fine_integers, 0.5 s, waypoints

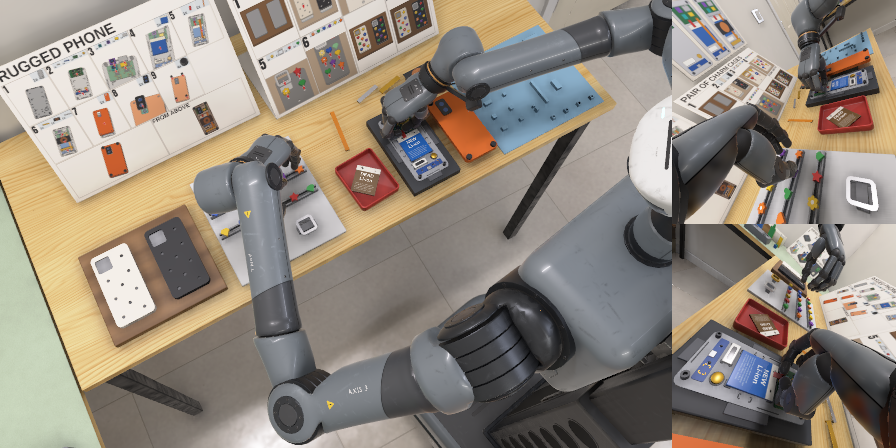R 525 -45 27, 1 5 -100, 33 94 5, 0, tips 17 36 107, 25 55 109, 6 45 65, -13 42 58. L 560 211 104, 4 -18 -98, -49 86 -17, 21, tips 17 -28 123, 25 -66 125, 6 -65 125, -14 -66 121. Base. Camera 62 438 1147, 32 -21 -93, -61 -79 -3
52474,-4518,2711,5321,30923,740,0,1726,3612,10705,2462,5457,10893,560,4482,6515,-1344,4184,5773,56004,21131,10362,7869,-30165,2860,2056,1704,-2834,12323,2521,-6568,12472,560,-6513,12468,-1428,-6606,12113,0,0,0

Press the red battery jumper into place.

52465,-4520,2712,5317,30925,739,511,1718,3147,10710,2568,6226,10892,560,4382,7015,-1344,4084,6273,56004,21128,10364,7869,-30164,2862,2076,1688,-2879,12330,2488,-6591,12476,560,-6498,12452,-1455,-6608,12116,2,-1,-3
